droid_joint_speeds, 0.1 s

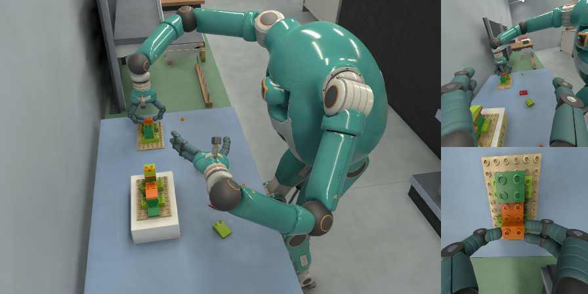R joints 92 66 -75 92 -89 79 -125, 536 -249 50, -2 1 -100, 99 -15 -2, 32, tips 0 -27 129, 12 22 130, -12 22 130. L joints 41 34 16 103 -62 91 -156, 445 163 244, -5 -100 -7, -97 6 -24, 126, tips 0 75 145, 12 -74 147, -12 -74 147. Torso joints 425. Base. Camera 666 992 907, -25 -74 -63, -95 32 0

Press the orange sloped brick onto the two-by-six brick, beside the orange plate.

[0.16, 0.10, 0.09, 0.09, 0.13, 0.21, 0.02, 0.62, 0.000, -0.009, 0.009, 0.000, 0.022, 0.000, 0.000, 0.022, 0.000, 0.00, 0.00, 0.00, 0.00, 0.00, 0.00, 0.00, 0.00, 0.000, 0.000, 0.000, 0.000, 0.000, 0.000, 0.000, 0.000, 0.000, 0.000, 0.000, 0.000, 0.00]
